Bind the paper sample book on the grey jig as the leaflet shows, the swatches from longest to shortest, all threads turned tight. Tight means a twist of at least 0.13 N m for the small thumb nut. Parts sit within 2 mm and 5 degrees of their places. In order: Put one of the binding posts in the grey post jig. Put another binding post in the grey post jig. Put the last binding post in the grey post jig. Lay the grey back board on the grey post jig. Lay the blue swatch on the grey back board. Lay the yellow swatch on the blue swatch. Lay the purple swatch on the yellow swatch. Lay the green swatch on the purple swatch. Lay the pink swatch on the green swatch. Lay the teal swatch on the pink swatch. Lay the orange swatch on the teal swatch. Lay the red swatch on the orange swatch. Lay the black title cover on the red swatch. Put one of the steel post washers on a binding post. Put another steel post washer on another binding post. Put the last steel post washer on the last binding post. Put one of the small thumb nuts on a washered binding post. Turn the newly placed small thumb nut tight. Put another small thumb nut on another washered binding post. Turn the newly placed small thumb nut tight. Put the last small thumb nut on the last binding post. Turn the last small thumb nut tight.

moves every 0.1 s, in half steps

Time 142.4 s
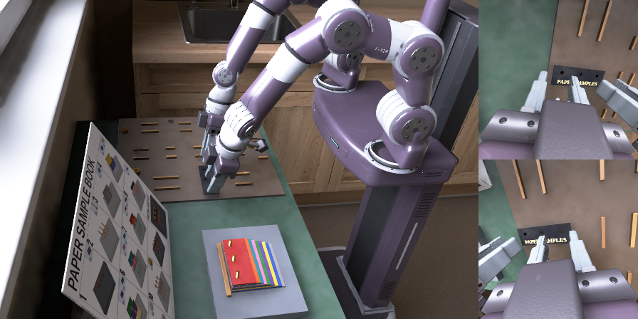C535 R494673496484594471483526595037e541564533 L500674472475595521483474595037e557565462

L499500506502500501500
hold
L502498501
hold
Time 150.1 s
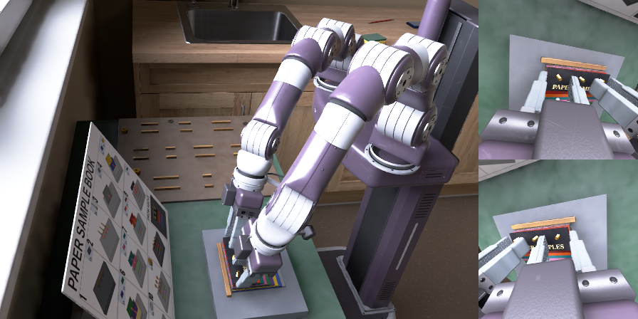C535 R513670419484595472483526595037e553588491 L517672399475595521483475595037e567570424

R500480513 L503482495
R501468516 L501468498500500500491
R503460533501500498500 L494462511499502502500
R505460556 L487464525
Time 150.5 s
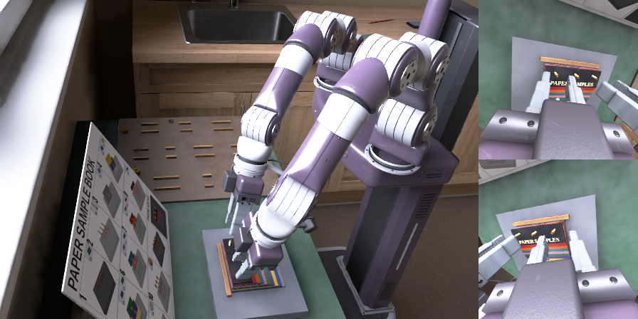C535 R513663424485595471483526595037e553581495 L516666399475594521484475595028e569568426

R508470585504500497500 L477478540496504503500
R511480605505498498500 L471492552495506504500
R513486615506500497500 L468500558495506504500
R514488617508500497500 L465500559495506504500
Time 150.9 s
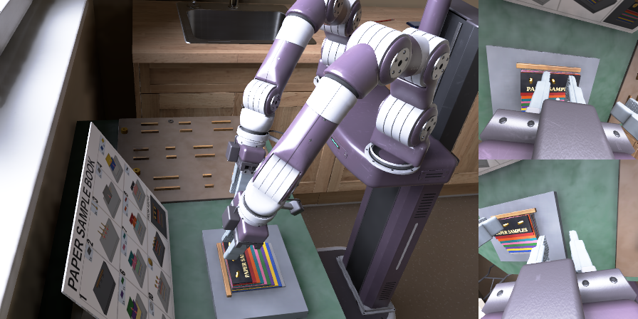C535 R515660446486595474483524596037e554565506 L510665410473595519488477597028e567565432

R514490617508500497500 L466498557495506504500
R513490619509500496500 L468500558495506504500
R513490619 L467500560495506504500
R512490616506498497500 L465500559495504504500
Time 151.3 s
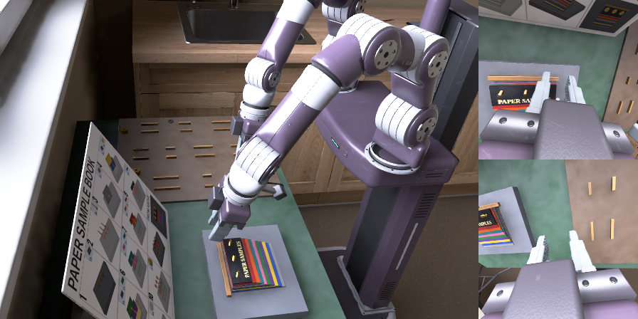C535 R517658471488597477483521596037e557554520 L502665422472594516493481598028e564564438

R512490616509498496500 L466500557497506505500
R512490616509500496500 L466500557497506505500
R513490619508500497500 L466500557495506504500
R513490619506500497500 L465498559495506506500
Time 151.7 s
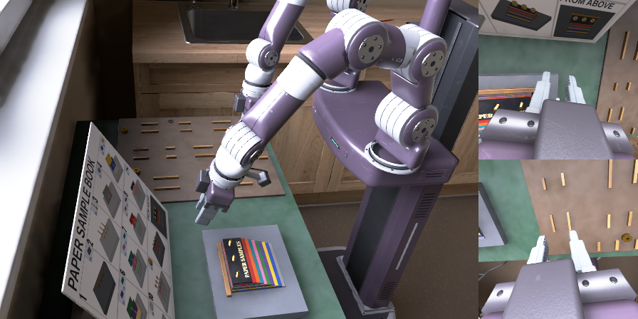C535 R520656495490598481483517597037e560547533 L495666434470594515497484599028e560564445

R513490619509500496500 L465498559495506506500
R514490617509500496500 L468500558495506504500
R513490615508500497500 L467500555497506505500
R513490615508500497500 L467500555497506505500
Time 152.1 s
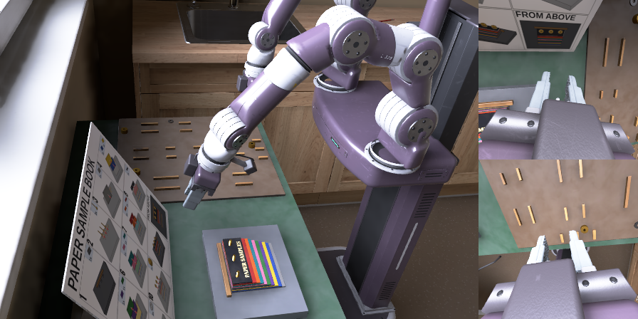C535 R522653520492599485483513598037e565543545 L487666446467594513502487599028e557565451

R513490615508500497500 L469500556495506504500
R512492616508500497500 L466498557495504506500
R512492616509500496500 L466500557497506505500
R512490616509500496500 L466500557497506505500
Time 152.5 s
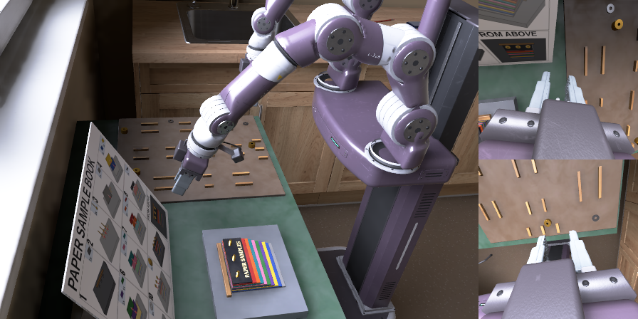C535 R524652544495599489483510598037e570540555 L480667458465593511506491599028e553566457

R513490615508500497500 L466500557495506504500
R514490617508500497500 L466500557495506504500
R512490616509498496500 L466500557497506505500
R512490616509498496500 L467500555496506507500
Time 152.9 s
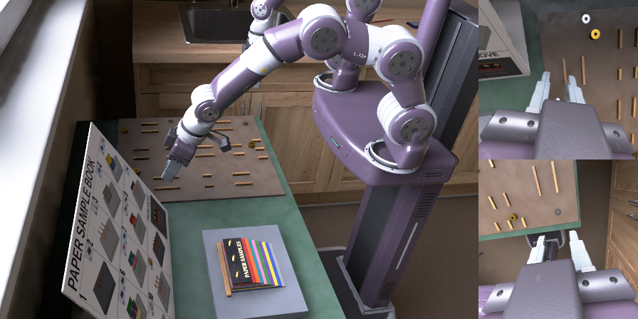C535 R527650569497600492482507598037e572540561 L472667471462592509511494599028e548569464

R512490616509500496500 L467500555495506504500
R512490616511500497500 L466498557495506504500
R510490616511500497500 L467500555495506504500
R508490612509500496500 L464502553497506505500
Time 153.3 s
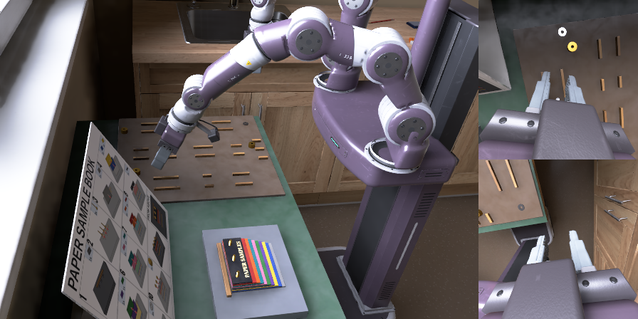C535 R529648593499600496482503598037e571540568 L465668483460591508515499599028e544573471

R488498588 L452506541497504505500
R463506559505500498500 L438512524498502504500
R433516526 L419520503
R415524499 L407526488
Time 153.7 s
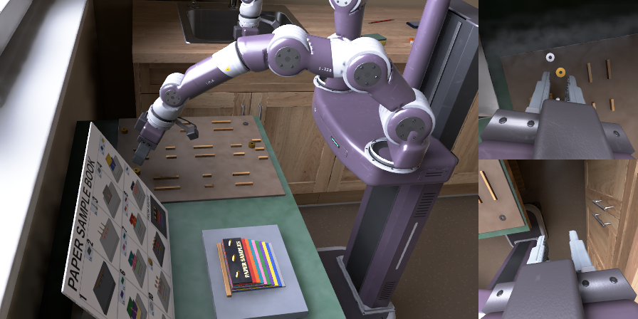C535 R519650604500600498482502598037e562544576 L450671487459591507517500599028e536584474

R421522488504500500500 L421530484
R442514490 L445528485
R471506494 L473518491
L494510495
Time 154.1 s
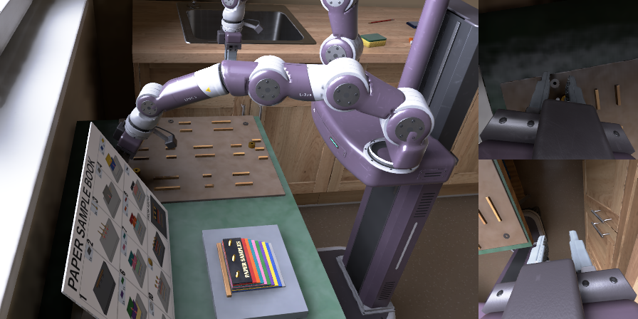C535 R508653602501600500483500598037e553548577 L439677485459591507517500599028e528601473

R501498498
hold
L501500498
hold
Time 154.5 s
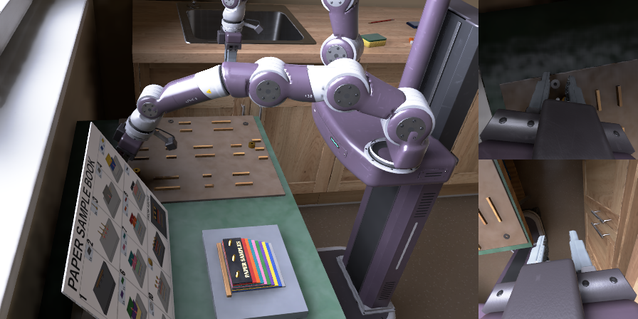C535 R508653602500600500483500598037e553548577 L439677485458591507517500599028e528602473

hold
hold
L504496497
R504496497 L505496496
hold
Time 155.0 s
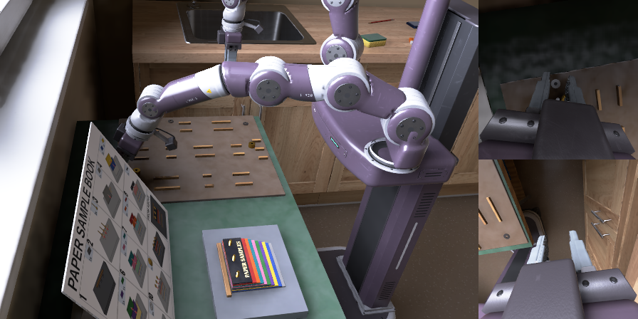C535 R508653602500600500483500598037e553548577 L439677485458591507517500599028e528601473

hold
hold
L501506498
L501512498
L501520498
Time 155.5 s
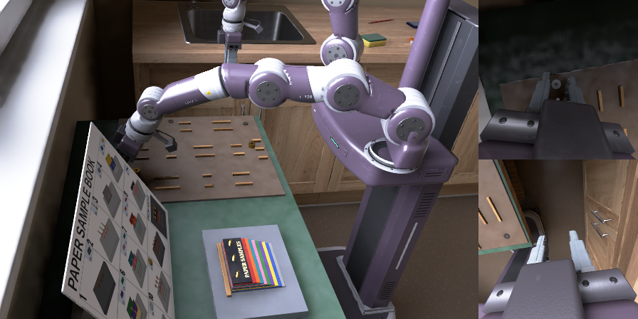C535 R508653602500600500483500598037e553548577 L439679485458591507517500599028e528603473

L501524498499502502500
L503520499
L503512499500500500500
L503506499
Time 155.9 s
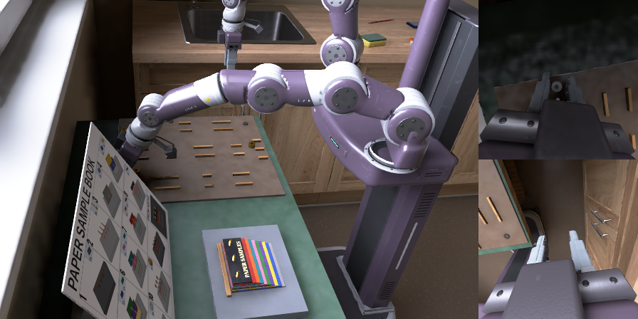C535 R508653602500600500483500598037e553548577 L439683485458591507518500598028e528606473

L503504499
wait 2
L503502499
hold
L505500498
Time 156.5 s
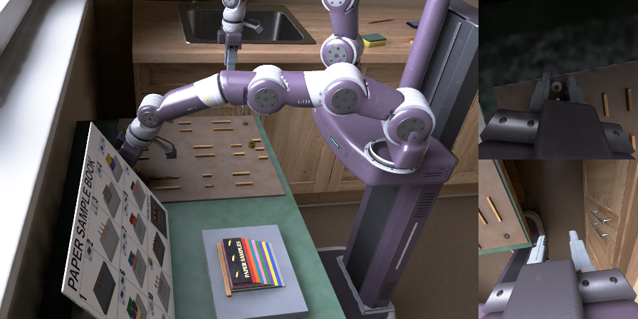C535 R508653602500600500483500598037e553548577 L439683485458591507517500598028e528607473

L505500498500500500486
hold
hold
hold
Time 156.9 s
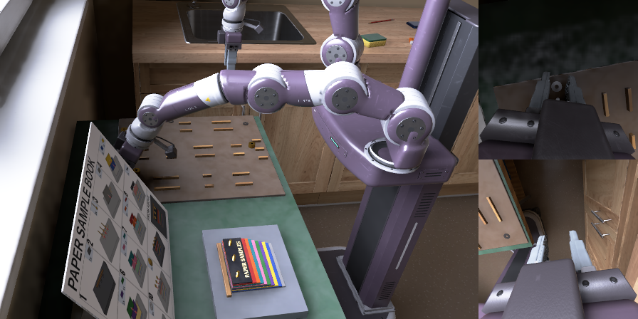C535 R508653602500600500483500598037e553548577 L439683485458591507517500598028e528606473

hold
hold
L504498497
L504490497
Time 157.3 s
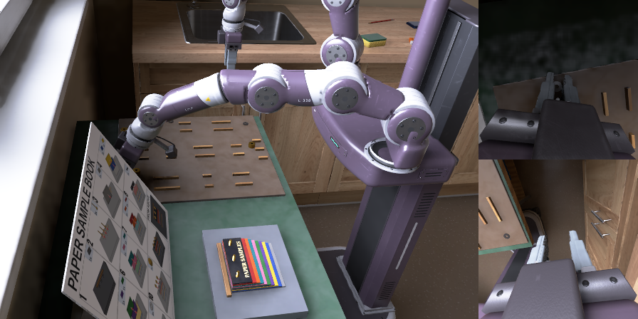C535 R508653602500600500483500598037e553548577 L439683485459591507517500598016e528606473

L503478499500500500496
L509454500
L523438503
L550440508
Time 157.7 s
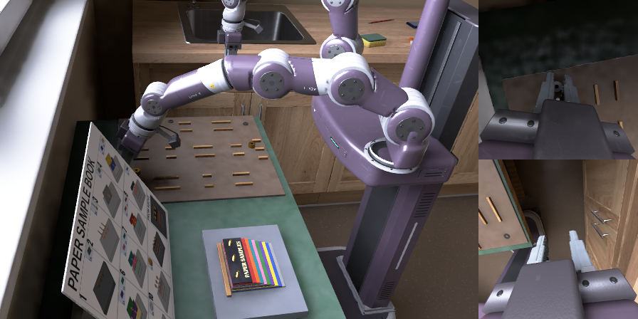C535 R508653602500600500483500598037e553548577 L442674485458590507517500598016e530597473

L576450510
L594460506
L598466494
L586476464
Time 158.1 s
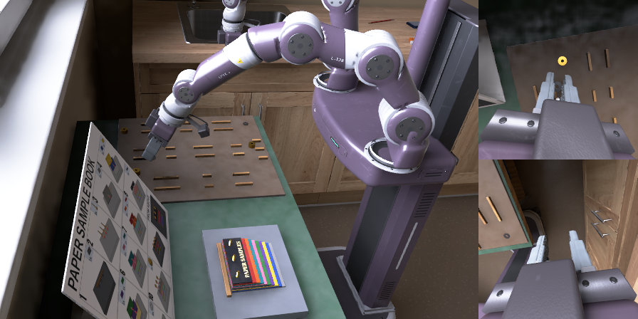C535 R509653602500600500483500598037e553548577 L461666485457590507517500598016e541576473

L574486430
L566492411
L561494403
L560494401
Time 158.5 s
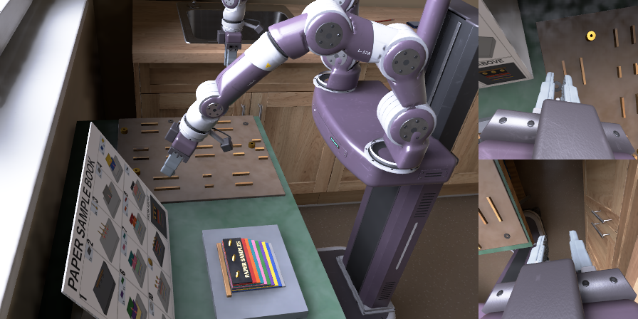C535 R508653602500600500483500598037e553548577 L474664467458590508518500598016e551567464

L559494402498500499500
L560494401
L560494401
L561496399
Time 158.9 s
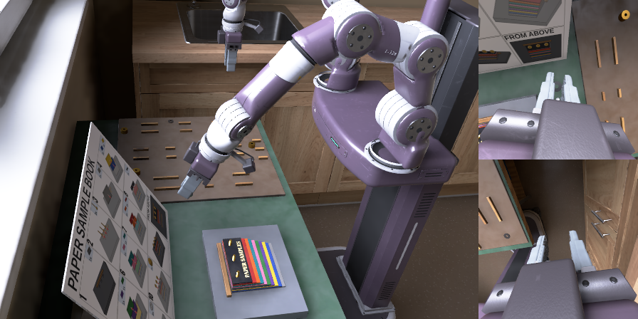C535 R508653602500600500483500598037e553548577 L487663446458590508518500598016e560563455

L561496399
L562494397
L561494399
L561494399
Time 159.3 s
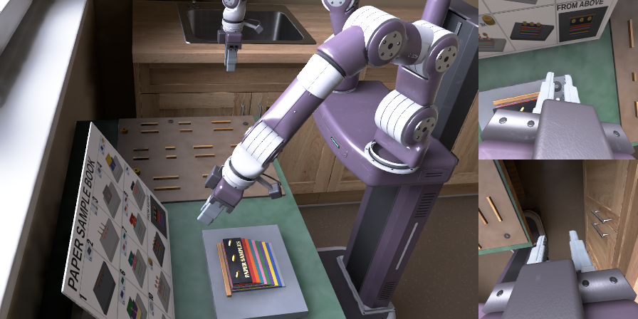C535 R508653602500600500483500598037e553548577 L499662425458590508518500598016e568563446

L561494399
L562494402
L557496408
L547502423
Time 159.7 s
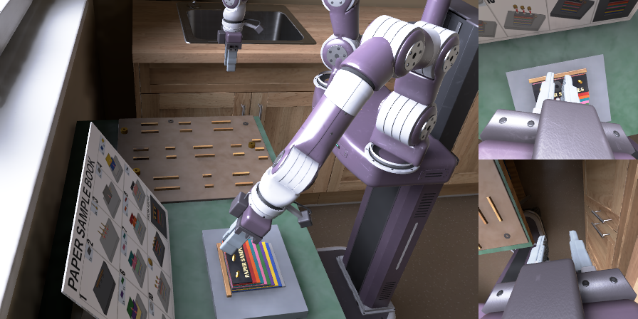C535 R508653602500600500483500598037e553548577 L511661405458590508518499598016e574564437

L532508442
L517510468
L506510489
hold
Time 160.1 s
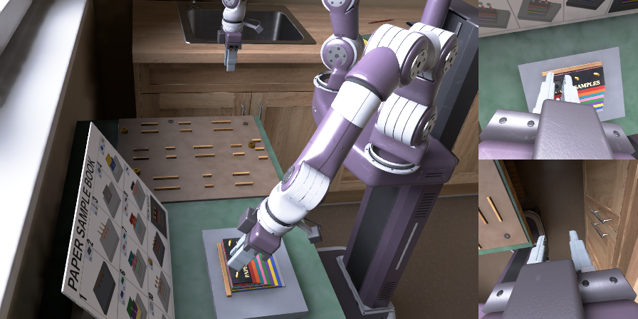C535 R508653602500600500483500598037e553548577 L513663399458591508518500598016e575566433

hold
L502498501
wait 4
L501500503
hold
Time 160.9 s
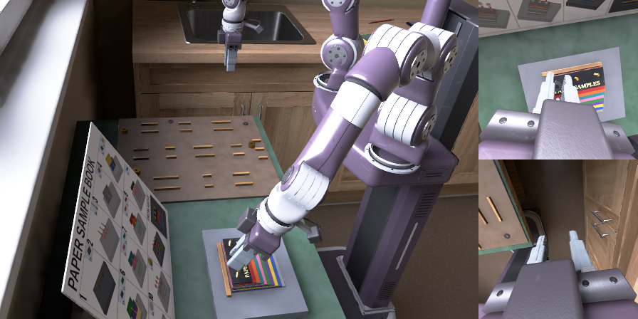C535 R508653602500600500483500598037e553548577 L513663399458590507518500598016e575566433

hold
hold
L504504500
L507510499
L508516497
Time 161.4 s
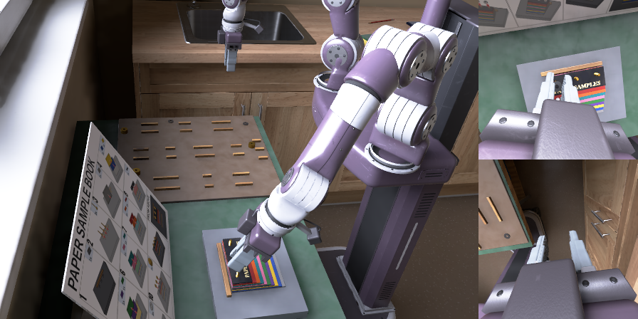C535 R508653602500600500483500598037e553548577 L514665399458591508518500598016e575567432

L505516498498500499500
L502512501
L497506501
L496504500
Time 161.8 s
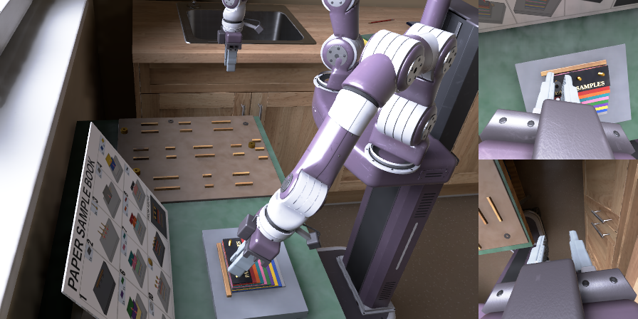C535 R508653602500600500483500598037e553548577 L514668399459591507518501598016e574568432

L497502501
L499502502
L500504500
L502508501
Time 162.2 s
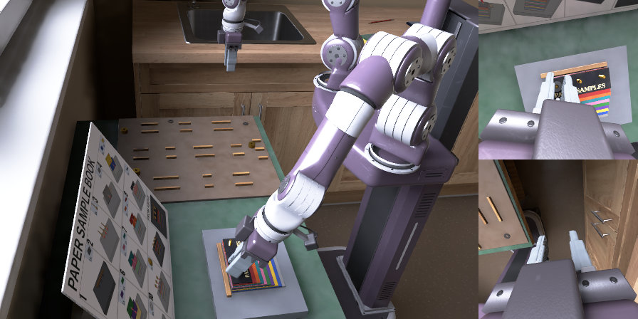C535 R508653602500600500483500598037e553548577 L513669399459591507518501598016e573569431

L503510499
L503508499
L503506499
hold
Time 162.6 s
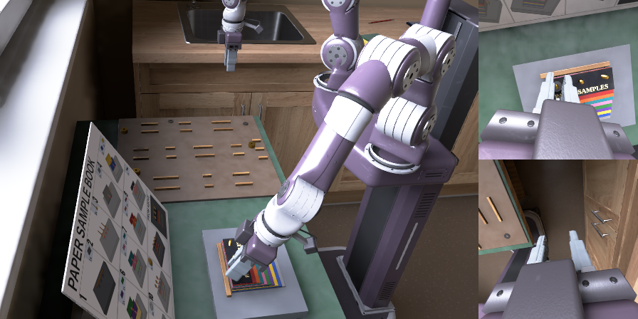C535 R508653602500600500483500598037e553548577 L513671399459591507518501598016e573570431

hold
hold
L502498501500500500512
hold
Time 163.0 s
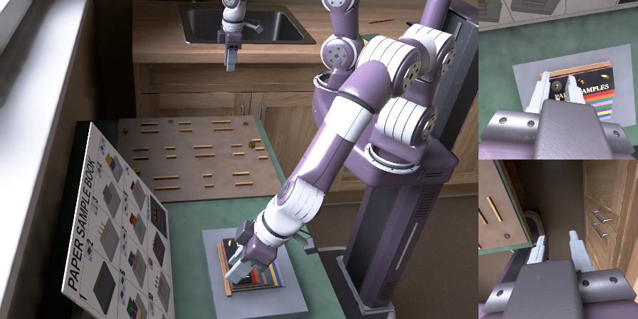C535 R508653602500600500483500598037e553548577 L513671399459591507518501598028e573570431

hold
hold
L502492501
L500478500
L502462505
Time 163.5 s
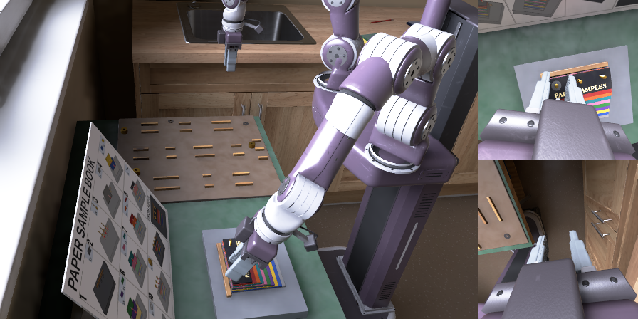C535 R508653602500600500483500598037e553548577 L513668399459591507518501598028e573569431

L502450517501498498500
L505456543502496496500
L504474570501496494500
L506494593501496494500
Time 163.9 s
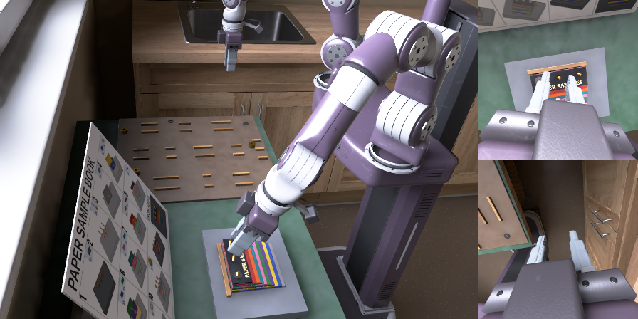C535 R509653602500600500483500598037e553548577 L514661410461592506515500599028e576562438

L506506607502494492500
L507510614502494492500
L508510615500494491500
L508510615500494491500
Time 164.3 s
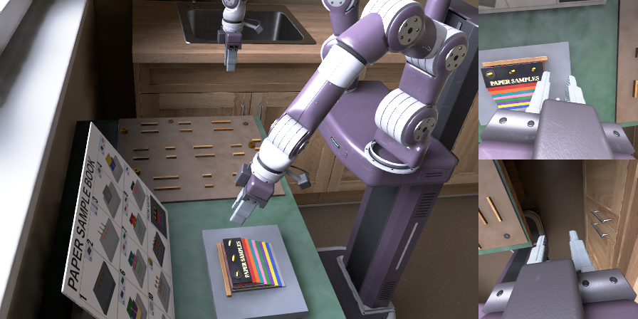C535 R508653602500600500483500598037e553548577 L515663434467594503510500600028e576557450

L507510616502494492500
L506510615504494493500
L507512614503494490500
L507512614503494490500
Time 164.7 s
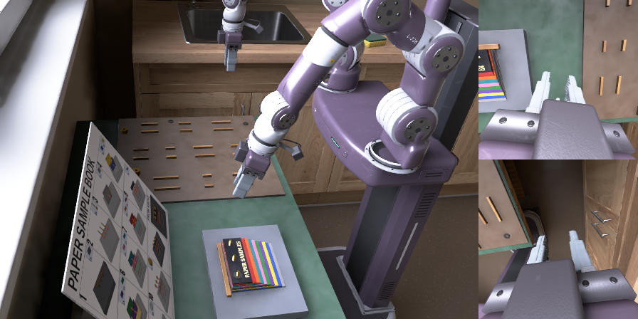C535 R508653602500600500483500598037e553548577 L516666458473596501504500600028e572553460

L506510615503494490500
L507508616502494492500
L508510615504494493500
R503498499 L509510613504494493500
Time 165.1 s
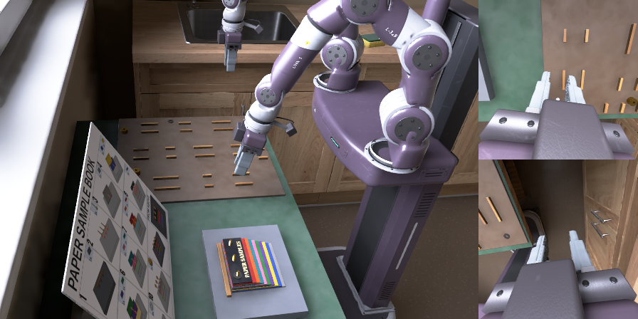C535 R508653602500600500483500598037e553548577 L518668482478598500499499600028e568553472

L508510615503494490500
L507510616503494490500
L508512615505494491500
L509512613505494491500
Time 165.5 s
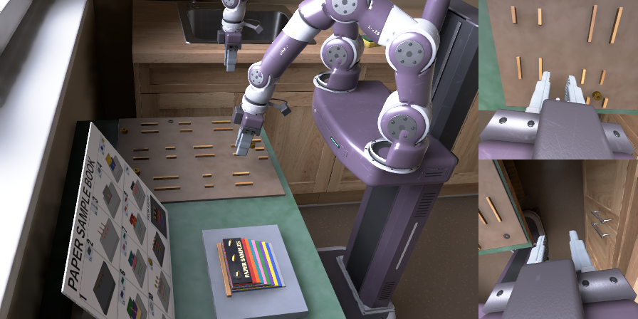C535 R508653602500600500483500598037e553548577 L519670506485599500494499600028e565557485

L508510615503494490500
L508510615503494490500
L508510615502494492500
L508510615502494492500
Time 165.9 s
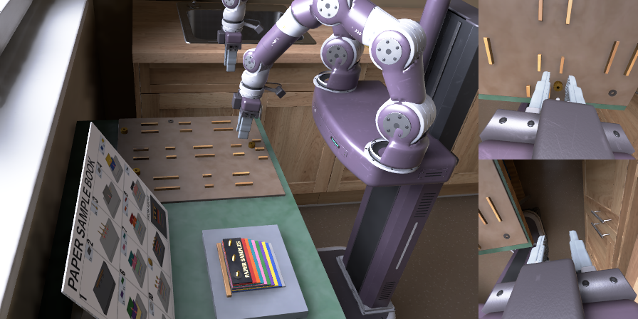C535 R508653602500600500483500598037e553548577 L520672531491600499489501599028e563564498

L508510615505494491500
L508510612505494491500
L508510607502494492500
L508512594501494494500
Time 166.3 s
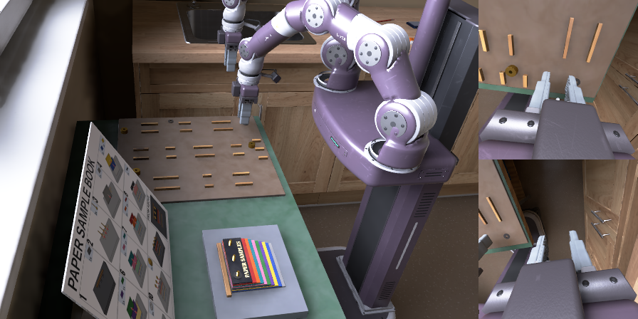C535 R508653602500600500483500598037e553548577 L522675554498600498484501599028e561574512

L505516573503496495500
L504518545
L503516520
L502510505
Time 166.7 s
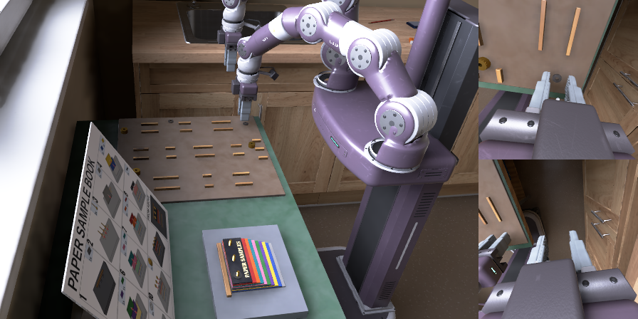C535 R508653602500600500483500598037e553548577 L522678562500600499483501599028e560582518

hold
hold
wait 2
L502498496
hold
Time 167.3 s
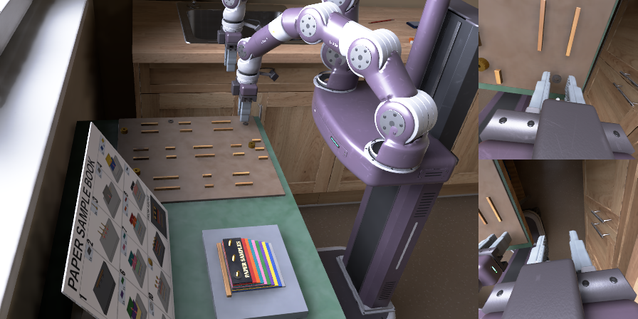C535 R508653602500600500483500598037e553548577 L522679562500600500483500599028e560582518

hold
hold
L503508499
L504520497501498498500
L504524497
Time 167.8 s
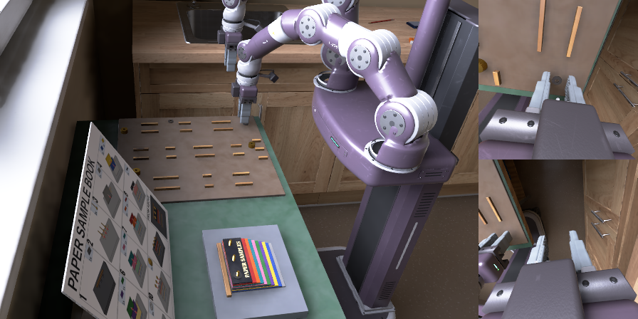C535 R508653602500600500483500598037e553548577 L523681562500600500483500598028e559584518

L504522497
L504516500
L503508499
hold
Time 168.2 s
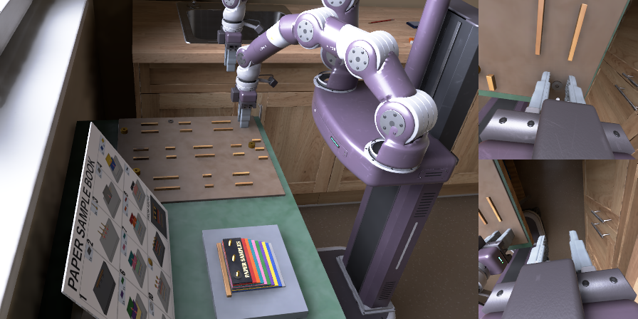C535 R508653602500600500483500598037e553548577 L523684562500600500482500598028e559586519

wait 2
L503502499
L503500499
hold
L503500499502500501486
hold
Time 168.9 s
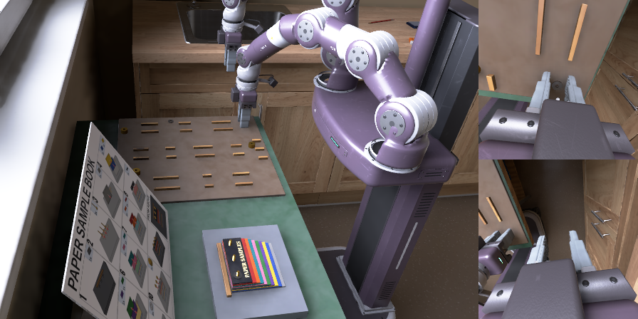C535 R508653602500600500483500598037e553548577 L523684562500600500482500598016e559586519

L503500499500500500500
L503500499500500500496
L503498499500500500495
L503490499
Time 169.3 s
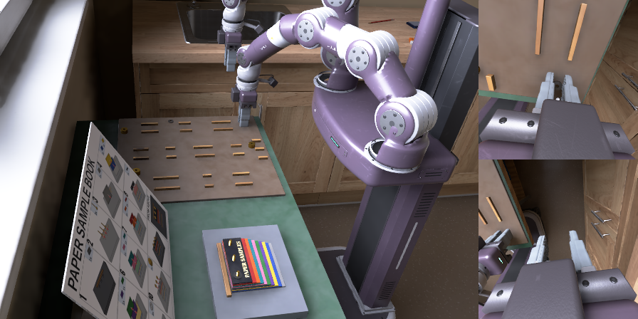C535 R508653602500600500483500598037e553548577 L523684562500600500482500598017e559586519

L504480497
L502460492
L500448482
L499452454
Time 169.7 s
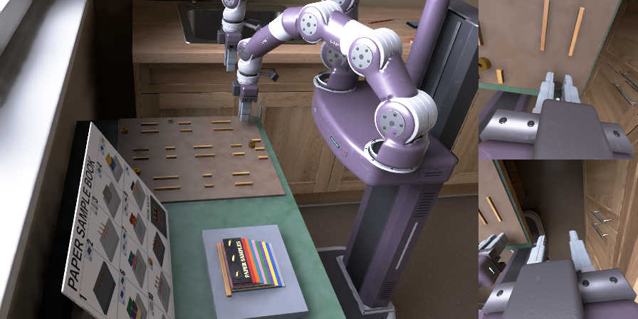C535 R508653602500600500483500598037e553548577 L523677561500600500482500598017e560580517

L498466425
L496480403
L496486394
L497490393
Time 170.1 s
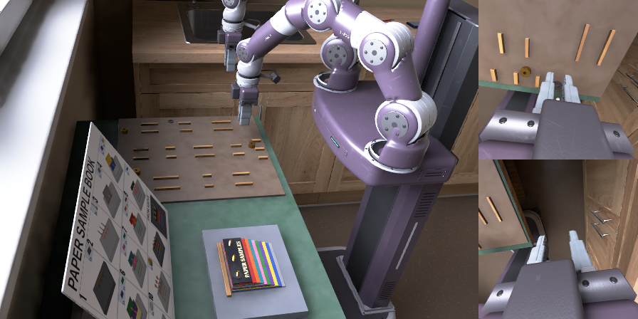C535 R508653602500600500483500598037e553548577 L521672542500600501482499598017e560569506

L497490393
L494490393
L495488392
L496490390
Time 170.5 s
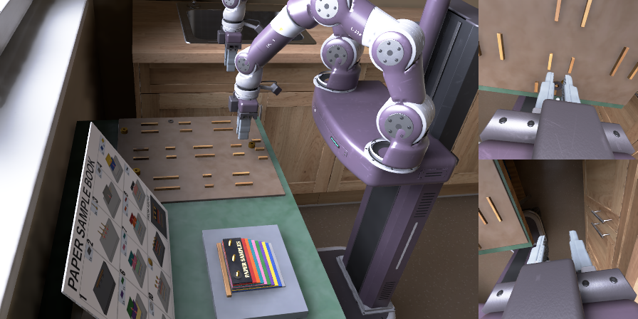C535 R508653602500600500483500598037e553548577 L520670520500600501482499598017e560562493

L494490389
L495490387
L495488387
L496490390
